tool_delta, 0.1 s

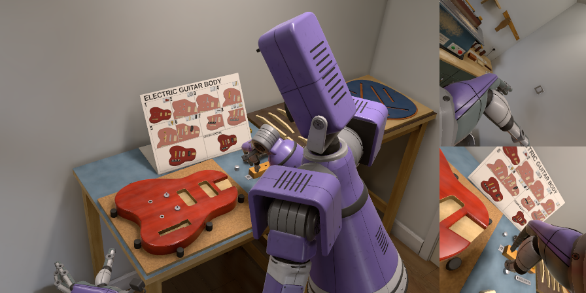R 173 1071 1395, 24 96 11, -45 1 89, 11, tips 15 28 124, 15 65 125, 6 44 74, -10 40 66. L -257 872 765, -29 0 96, 95 -12 29, 96, tips 15 12 123, 21 -106 124, 4 -106 125, -13 -107 122. Base. Camera 1181, 3 58 81, 100 -5 0

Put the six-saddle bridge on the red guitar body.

R478504508498497497502t500499500i500502500m500500500r500500500 L500500500 B500500500
